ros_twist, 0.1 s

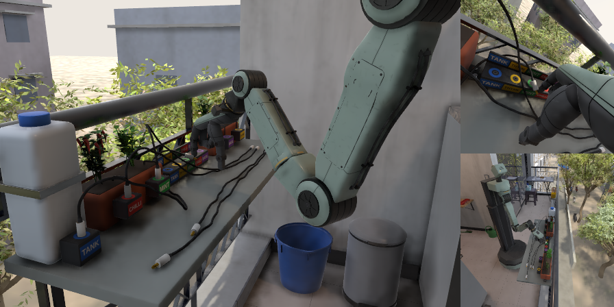R 616 -59 57, 9 0 -100, 100 -1 9, 68, tips 19 -4 149, 19 116 150, 8 52 90, -13 48 80. Base. Camera -155 613 371, 68 -68 -28, -70 -71 0

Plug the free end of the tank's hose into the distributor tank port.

twist: {linear: {x: 0.000, y: 0.000, z: 0.000}, angular: {x: 0.00, y: 0.00, z: 0.00}}
gripper: {position: 0.068}
thumb: {thumb_x: 0.000, thumb_y: 0.000, thumb_z: 0.000}
index: {index_x: 0.000, index_y: 0.000, index_z: 0.000}
middle: {middle_x: 0.000, middle_y: 0.000, middle_z: 0.000}
ring: {ring_x: 0.000, ring_y: 0.000, ring_z: 0.000}
cmd_vel: {linear: {x: 0.000, y: 0.000}, angular: {z: 0.00}}
